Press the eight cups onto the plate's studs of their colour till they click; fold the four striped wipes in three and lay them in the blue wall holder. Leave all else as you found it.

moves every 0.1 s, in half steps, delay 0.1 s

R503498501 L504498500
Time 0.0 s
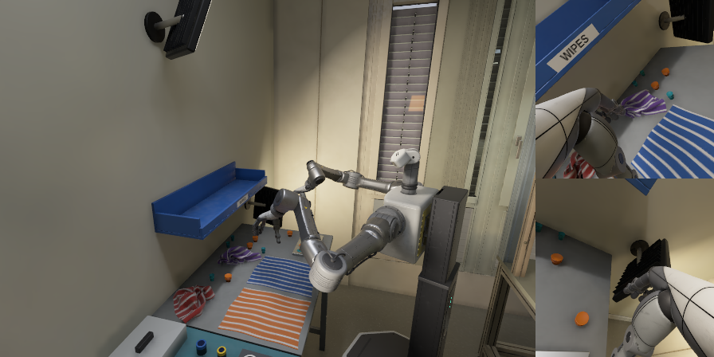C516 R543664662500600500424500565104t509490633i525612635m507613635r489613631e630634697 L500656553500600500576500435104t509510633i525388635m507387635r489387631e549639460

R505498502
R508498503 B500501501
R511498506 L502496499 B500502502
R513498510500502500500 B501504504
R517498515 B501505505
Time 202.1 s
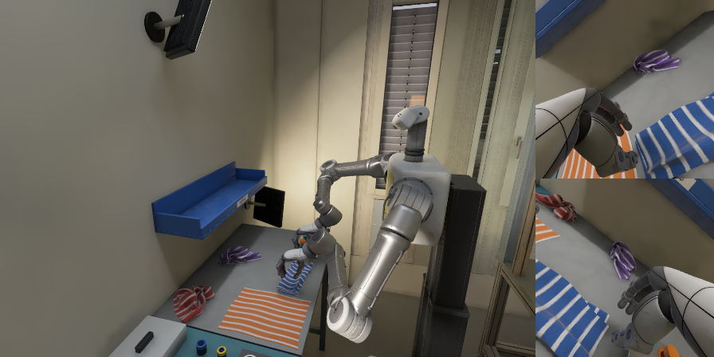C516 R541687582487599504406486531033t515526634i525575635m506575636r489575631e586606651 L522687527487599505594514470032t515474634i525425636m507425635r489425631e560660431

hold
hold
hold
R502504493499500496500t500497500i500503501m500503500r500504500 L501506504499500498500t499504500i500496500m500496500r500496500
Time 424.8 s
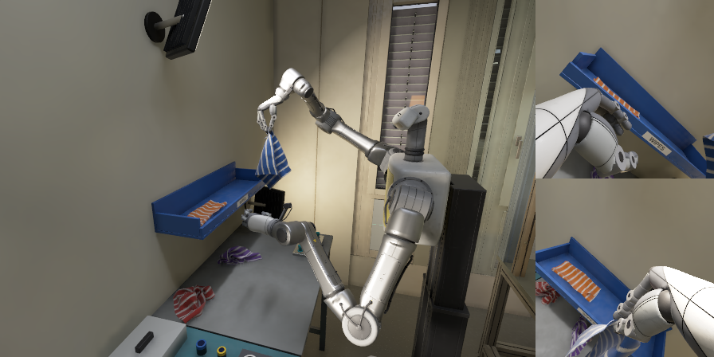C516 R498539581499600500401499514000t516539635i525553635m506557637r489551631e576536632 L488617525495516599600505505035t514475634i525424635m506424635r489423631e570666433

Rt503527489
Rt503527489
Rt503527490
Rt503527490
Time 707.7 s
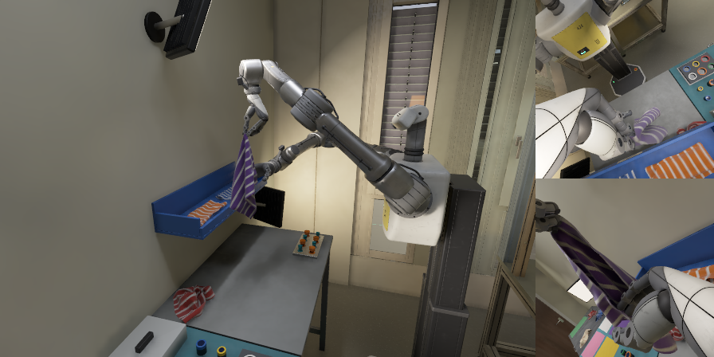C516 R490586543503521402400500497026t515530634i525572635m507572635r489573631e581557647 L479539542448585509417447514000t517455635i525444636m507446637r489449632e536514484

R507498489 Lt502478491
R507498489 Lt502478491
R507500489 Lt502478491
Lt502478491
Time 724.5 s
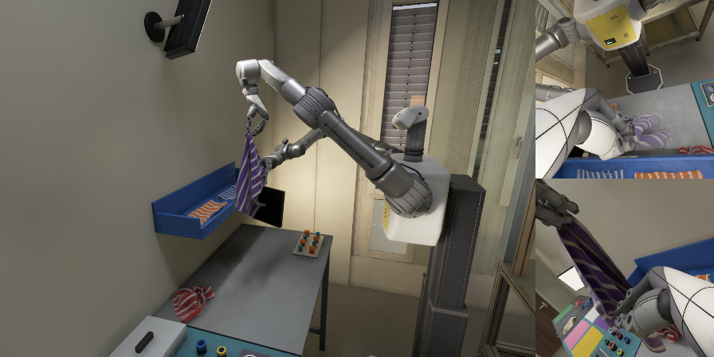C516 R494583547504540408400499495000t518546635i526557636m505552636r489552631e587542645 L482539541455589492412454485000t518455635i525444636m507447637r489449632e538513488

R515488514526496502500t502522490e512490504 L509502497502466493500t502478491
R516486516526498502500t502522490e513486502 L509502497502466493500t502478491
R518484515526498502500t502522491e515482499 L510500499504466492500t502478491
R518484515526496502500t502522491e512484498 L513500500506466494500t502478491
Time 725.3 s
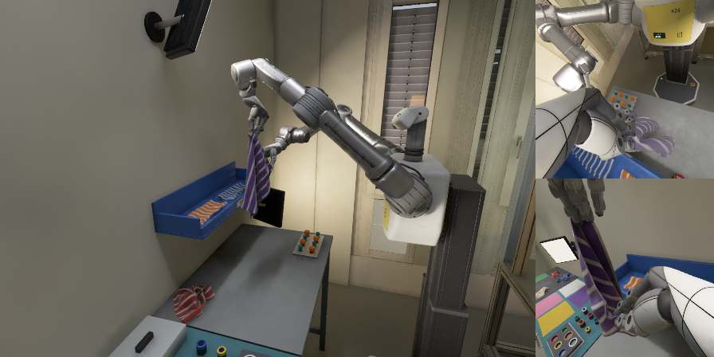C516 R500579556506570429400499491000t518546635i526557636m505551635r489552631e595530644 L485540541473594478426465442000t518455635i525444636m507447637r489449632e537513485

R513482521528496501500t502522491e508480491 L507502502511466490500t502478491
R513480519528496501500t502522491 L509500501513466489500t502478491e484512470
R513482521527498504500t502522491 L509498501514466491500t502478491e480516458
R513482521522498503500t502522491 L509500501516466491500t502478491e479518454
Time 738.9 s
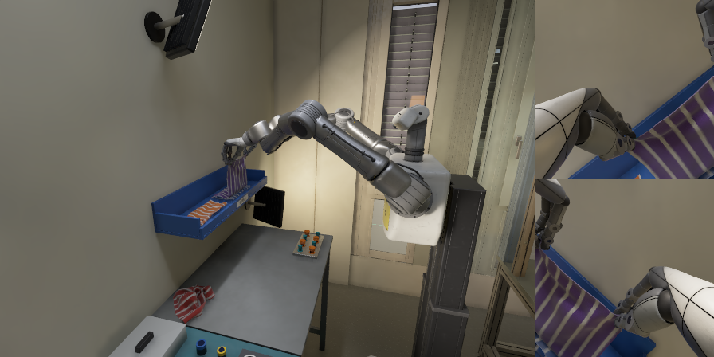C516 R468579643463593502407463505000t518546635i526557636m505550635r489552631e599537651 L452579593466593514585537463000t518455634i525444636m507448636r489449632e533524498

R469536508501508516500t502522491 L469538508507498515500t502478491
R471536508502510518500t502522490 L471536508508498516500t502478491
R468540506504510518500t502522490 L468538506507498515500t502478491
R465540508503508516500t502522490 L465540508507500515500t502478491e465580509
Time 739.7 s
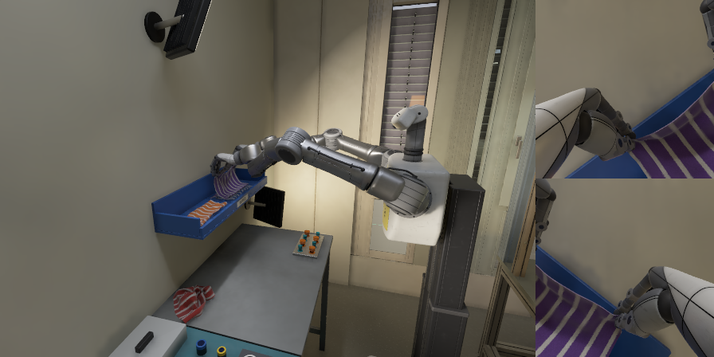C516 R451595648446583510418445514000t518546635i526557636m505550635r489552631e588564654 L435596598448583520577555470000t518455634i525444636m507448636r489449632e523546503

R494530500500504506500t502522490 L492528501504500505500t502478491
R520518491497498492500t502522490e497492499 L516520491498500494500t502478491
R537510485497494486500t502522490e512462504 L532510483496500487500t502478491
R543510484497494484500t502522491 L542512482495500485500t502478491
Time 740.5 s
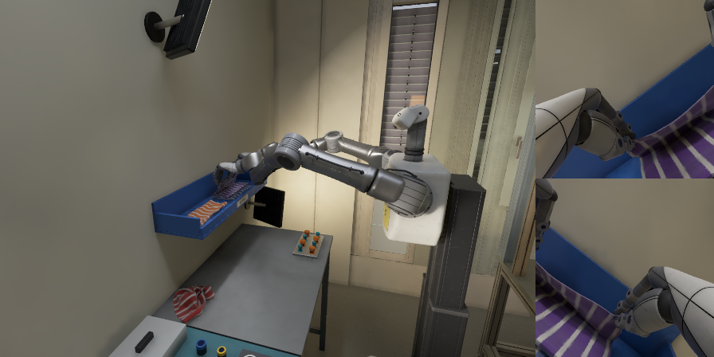C516 R457606647452587508414452514000t518546634i526557636m505550635r489552631e591565656 L440607597454587518581549469000t518455634i525444636m507448636r489449632e522549502

R530526488499498485500t502522491 L532524487496500487500t502478491
R525522487498498488500t502522491 L527520487494500489500t502478491
R520514489499498492500t502522491 L520514489496498493500t502478491
R515512493500500494500t502522491 L514512491498498494500t502478491
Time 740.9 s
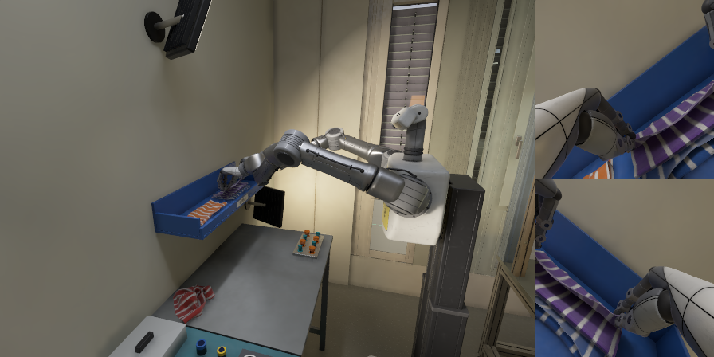C516 R463612645460592506409460513000t518547634i526557636m505550635r489552631e593561657 L446612595462591515585540467000t518455634i525444636m507448636r489449632e522546501

R509508495499500496500t502522491 L509506495499500496500t502478491
Rt502522491 L504502494t502478491
Rt502522491 Lt502478491
Rt502522491 Lt502478491
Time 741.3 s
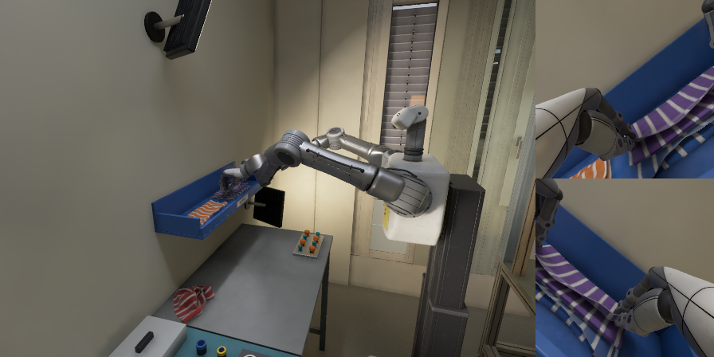C516 R464614644463593505408463513000t518547635i526557636m505550635r489552631e593561657 L448614595465593513586538467000t518455634i525444636m507448636r489449632e522546501

Rt502521491 Lt502478491
R503496497t501515493i497490496m501499498r500504500 Lt501484494i498510496m499503497r500496500
R503494495t499498498i499502499m501511500r500509500 L505496496t499500498i501494500m500491499r500491500
R504494494t497484499i499513499m501520500r500519500 L505494496t498514500i500486500m500483500r500481500
R504494494t497481501i500517500m500517501r500514500 L505494496t497517500i499486498m500485499r500486500
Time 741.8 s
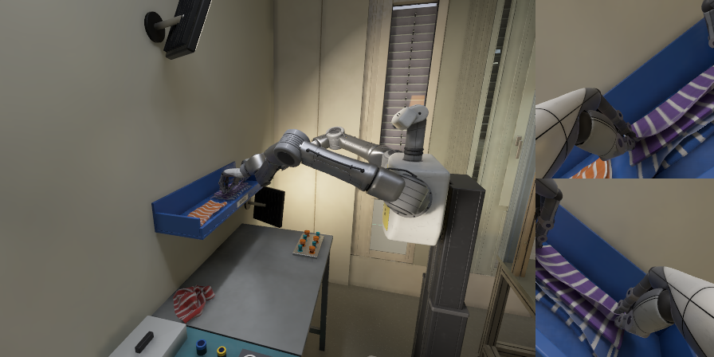C516 R465614644463593505408463513000t518547634i525559637m506553634r489556631e593561657 L448614594465593513586538467000t518455634i525442636m506445636r489445631e522546501

R505494496t497484501i500513500m500514501r500510500 L506494494t497516501i499487499m500487500r500490500
R505494496t499494500i500505499m500506500r500505500 Lt499506500i500494500m500494500r500495500
Rt500499500i500499499m500502500 L504496494r500496500
R503496495r500502500 L503498497
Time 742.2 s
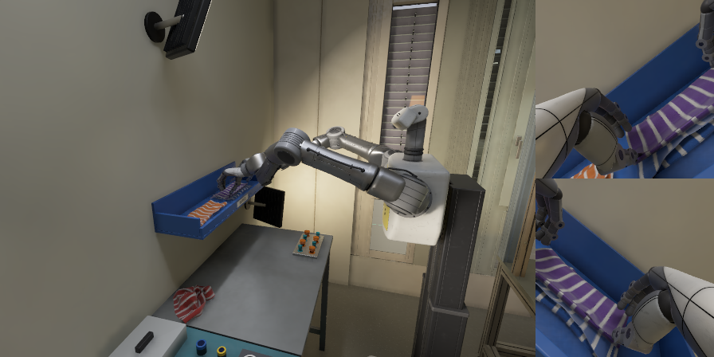C516 R465613644463593505408463513029t515528634i525574636m506573635r488571631e594560657 L449613594465593513586538467028t515472634i524427635m507427635r489429631e522545500

Li500501500
hold
hold
R503490497 L503492495
R503484497 L503484495
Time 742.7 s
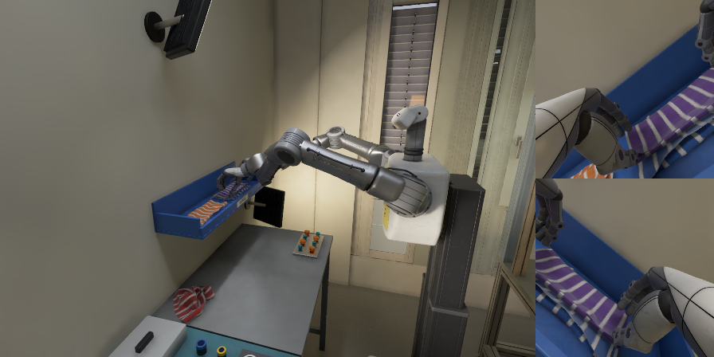C516 R465613644463593505408463513028t515529634i525572635m506573635r488573631e594560657 L449613594465593513587538467028t515472634i525428635m507427635r489427631e523545500

R503476497 L503476495
R504472494 L505472496
R504470494 L505470496501500497500e510486505
R503472495 L505470496
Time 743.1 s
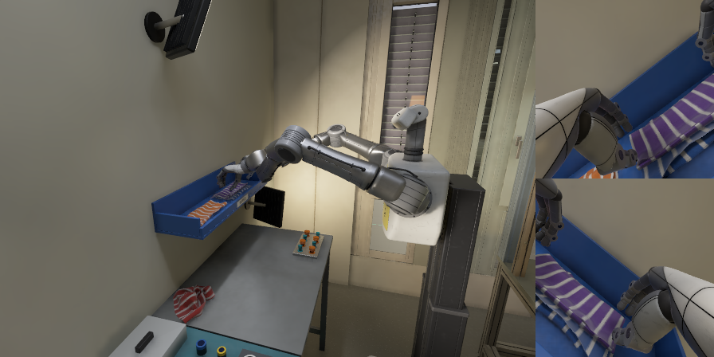C516 R465609644463593505408463513028t515529634i525572635m506573635r488573631e594558657 L449609594465593513587538467028t515472634i525428635m507427635r489426631e523543499

R503478497 L503476495
R503484497 L503484495
R501490497 L501492496
hold
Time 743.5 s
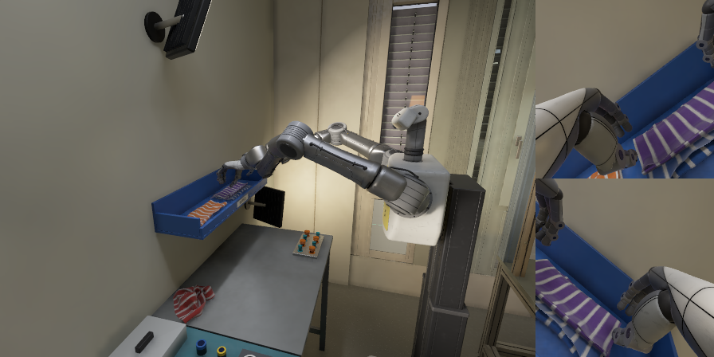C516 R466605644463593505408463513028t515529634i525572635m506573635r488573631e595555656 L450605594466593514587537467028t515472634i525428635m507427635r489426631e525540499

hold
hold
R516486491e504490499 L516486486t500502500i500498500m500498500r500498500
R531474485501498502500e519486506 L531474473501500502500t499505500i500494500m500495500r500495500
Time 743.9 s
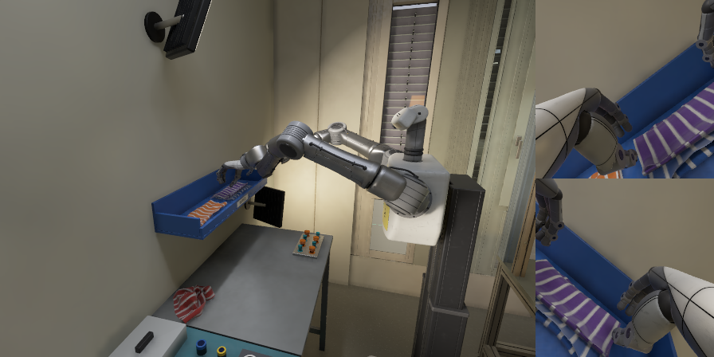C516 R466605644463593505408463513028t515529634i525572635m506573635r488573631e595554656 L449605594466593514587537467028t515472634i525427635m507427635r489426631e525540499

R551462481499496504500e536480513 L547464457m500495500
R561458475493496504500e546484518 L558464447499500503500
R563466475484498503500e549492520 L561476437
R557482475477502501500e544500519 L559494432
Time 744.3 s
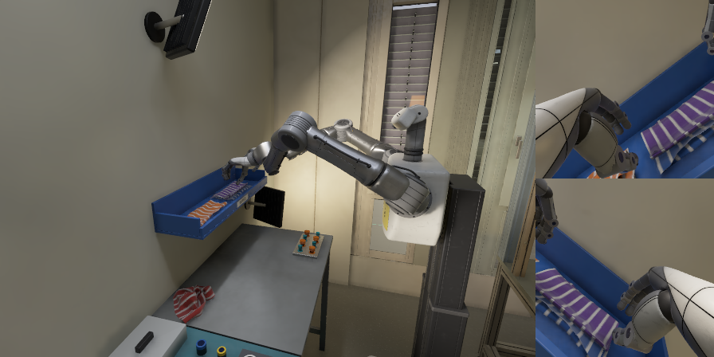C516 R476597640460592502409460512028t515529634i525572635m506573635r488573631e603551659 L459598586464592514586539467038t514476634i525422636m507422635r489422632e526531491

R549496477473504501500e537504515 L556508429499498498500
R543500477472504499500 L554512427
R541500478472504499500 L554514427e503484446
R543498477473504501500 L556512427
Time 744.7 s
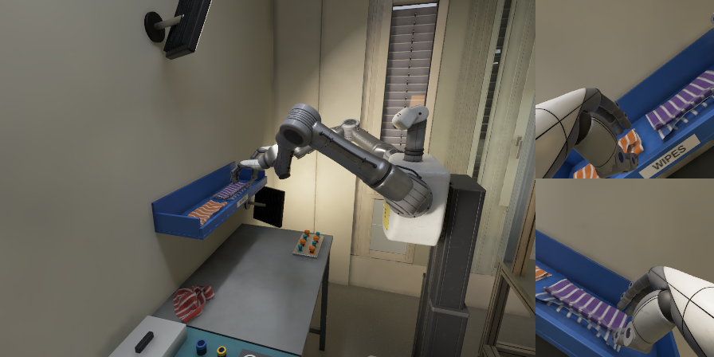C516 R485596635459590486410463522028t515529634i525572635m506573635r488573631e613551663 L471600572463592514586539468038t514476634i525422636m507422635r489422632e527525477

R546498479473504501500 L556518427499498498500
R546498479472504499500 L549526427
R541500478472504499500 L535540429497498499500e492512456
R539502477472504499500 L523552431498498501500e485526463
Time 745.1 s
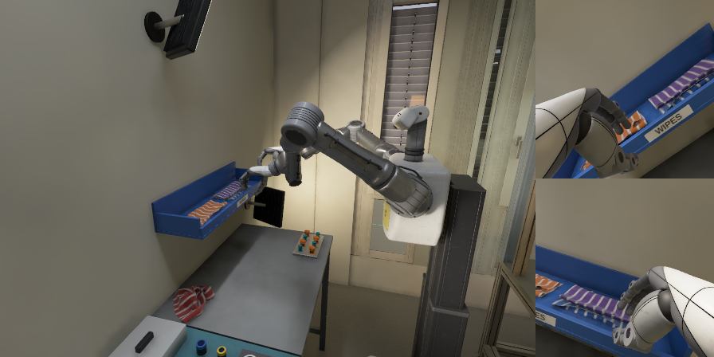C516 R495596631459586470411468532028t515529634i525572635m506573635r488573631e622553666 L481604557463592514586539469038t514476634i525422636m507422635r489422632e527523465

R534504476471504501500 L514562434e480538465
R532504475473504501500 L508568436501496502500e469560458
R526502470472504499500 L505568439e467572450
R521502468472504499500 L505568439501498502500e471572451
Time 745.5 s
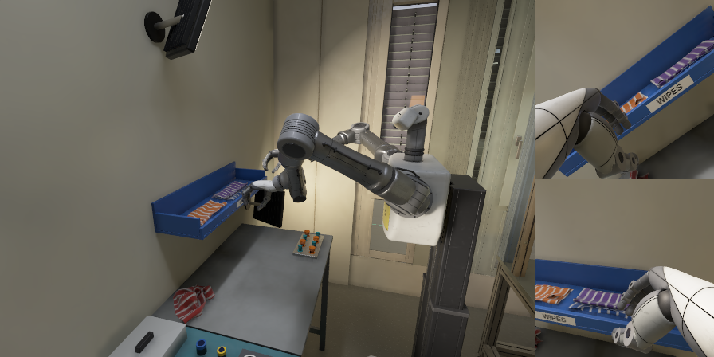C516 R501597626457578455412475540028t515529634i525572635m506573635r488573631e628556668 L484617544462591513586540470038t514476634i525422636m507422635r489422632e523531456

R519506468473504501500 L503568438501498502500e474580447
R519506468473504501500 L499570441501498502500e477584451
R519506468473504501500 L491570446501498504500e483574455
R519506468473504501500 L479570450e489574460
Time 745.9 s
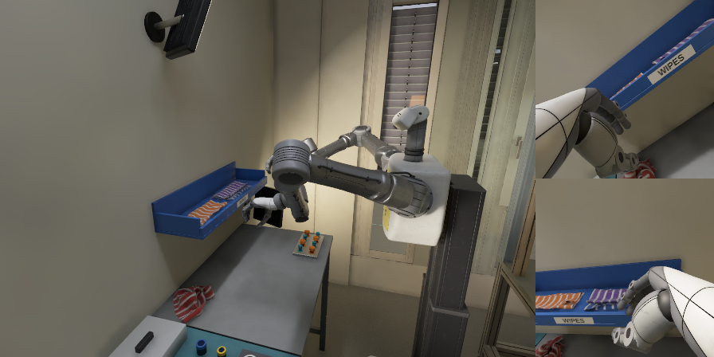C516 R505597619456568442413484548028t515529634i525572635m506573635r488573631e631560670 L484631532460591513586542471038t514476634i525422636m507422635r489422632e518547445

R519506468471504501500 L469572458e491578459
R519504468473504501500 L460568463503500501500e494570468
R517506469475504500500 L460562467
R515506474477502499500 L466552473501500502500
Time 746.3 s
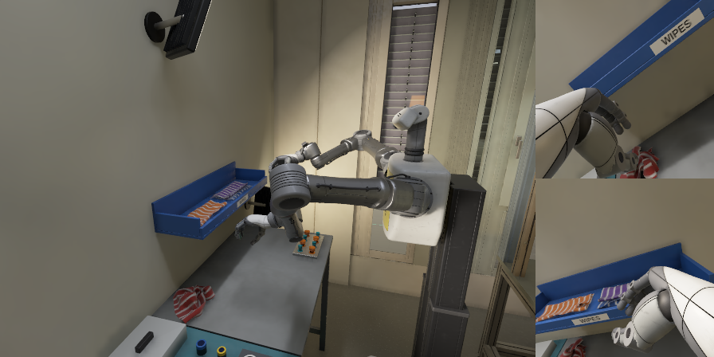C516 R508598613453556431415494553028t515529634i525572635m506573635r488573631e634566671 L477646524459590513586543472038t514476634i525422636m507422635r489422632e516561437

R512504479483502499500 L475540481
R510500486490502501500 L483526487
R506500492494500502500 L493512492
hold
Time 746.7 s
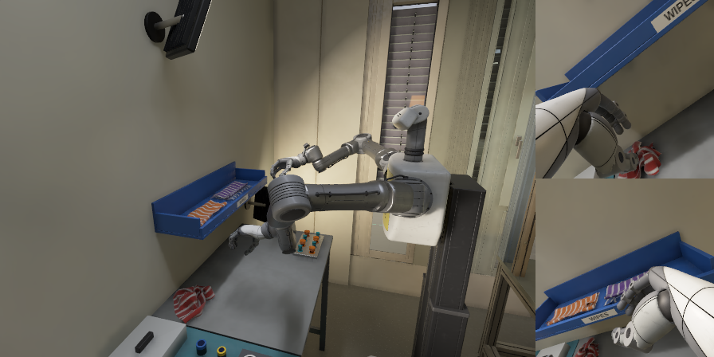C516 R510599609452548427416500555028t515529634i525572635m506573635r488573631e635571672 L471653521458590513585544472038t514476634i525422636m507422635r489422632e516568435

L501498497
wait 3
L502498499
R502500499 L501498502
hold
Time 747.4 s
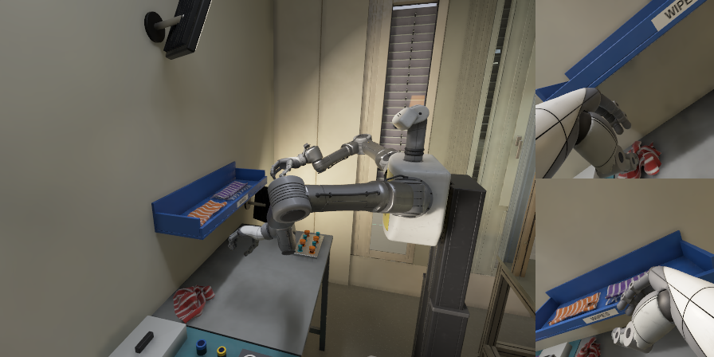C516 R510599609452547426416500554028t515529634i525572635m506573635r488573631e635572672 L471654521458590513585544472038t514476634i525422636m507422635r489422632e516569434

hold
hold
L489512497499502498500t499503500i500497500m500497500r500497500e497502509
L472528497499504496500e496510512
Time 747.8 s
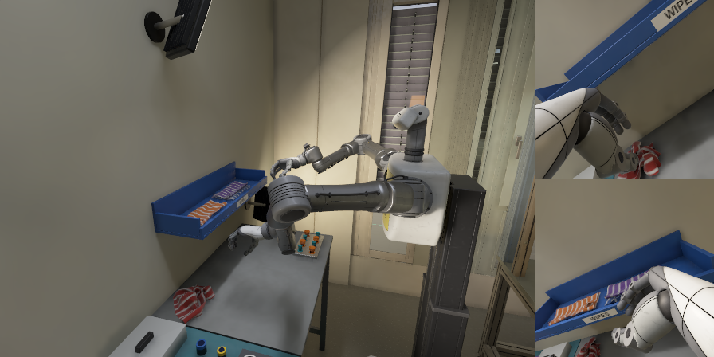C516 R510599609452547426416500554028t515529634i525572635m506573635r488573631e635572672 L471654521458590513585544472039t514477634i525421636m507422635r489421632e516569435

L454544496497506492500r500497500e494518508
L445554493496508489500e494528508
L439558493496508489500e493534517
L439560493496508489500e492536520
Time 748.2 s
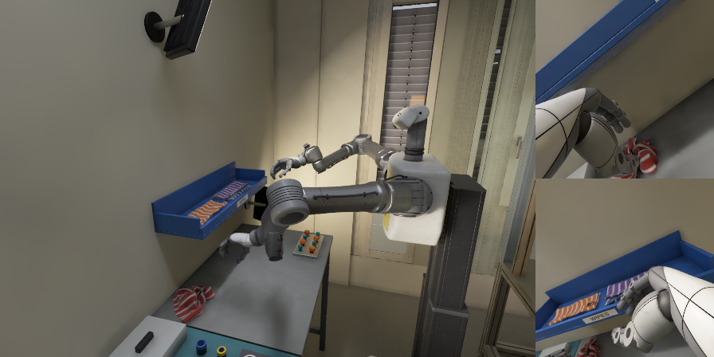C516 R510599609452547426416500554028t515529634i525572635m506573635r488573631e635572672 L461664521465593512587537467044t514479634i525419636m507419635r489418632e515572437

L439558495497508491500e492542520
L439556495497508491500e493548523
L444560496497508491500e493550530
L446554497499506490500
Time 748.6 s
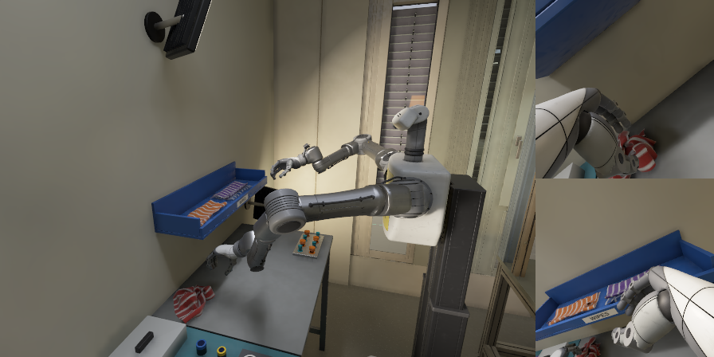C516 R510599609452547426416500554028t515529634i525572635m506573635r488573631e635573672 L448677520473596511587530461044t514479634i525419636m507419635r489418632e513580441

L459552497500504494500
L470548499499504496500
L479544501
L486542503
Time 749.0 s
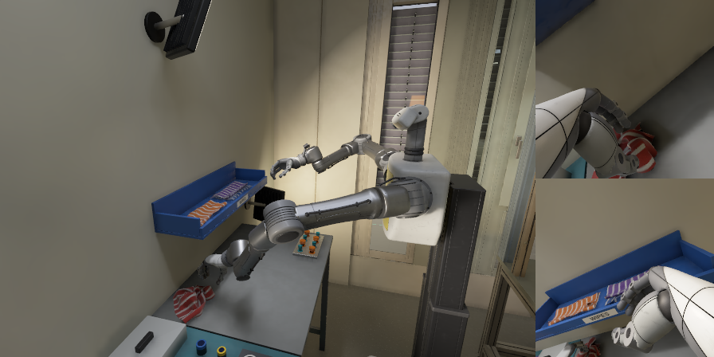C516 R510599609452547426416500554028t515529634i525572635m506573635r488573631e635572672 L440688520478597511587524457044t514479634i525419636m507419635r489418632e512590445

L491542503
L492538503
L495536504
L496532501e506536519
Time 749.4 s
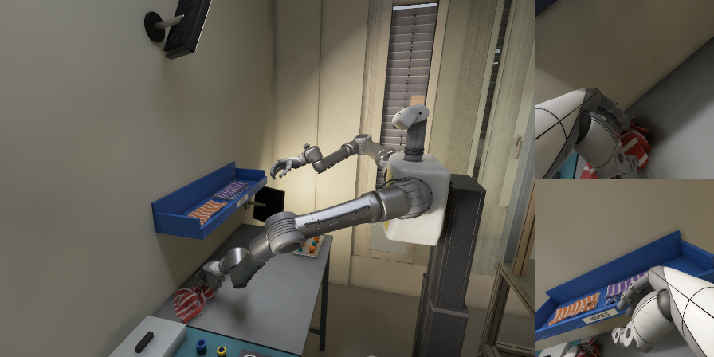C516 R510599609452547426416500554028t515529634i525572635m506573635r488573631e635572672 L437697521478597511587524458044t514479634i525419636m507419635r489418632e513600448

L496524501e506530517
L496514501
hold
hold
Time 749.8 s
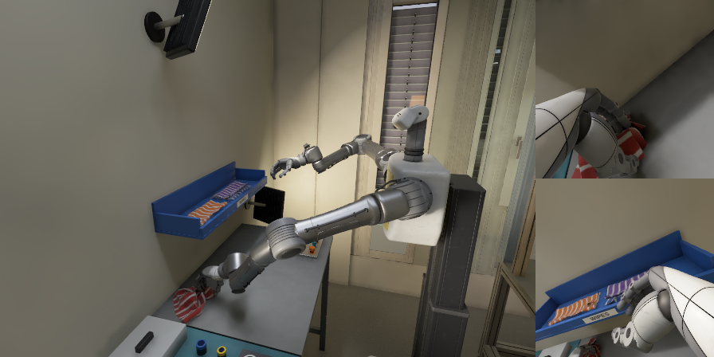C516 R510599609452547426416500554028t515529634i525572635m506573635r488573631e635572672 L436702522478597511587525457044t514479634i525419636m507419635r489418632e514605451

hold
L503500495t501496500i500504500m500504500r500504500
L503504495t501494500i500505500m500505500r500505500
L503504495i500505500m500505500r500505500
L501504497499500498500t501496500i500505500m500505500r500505500
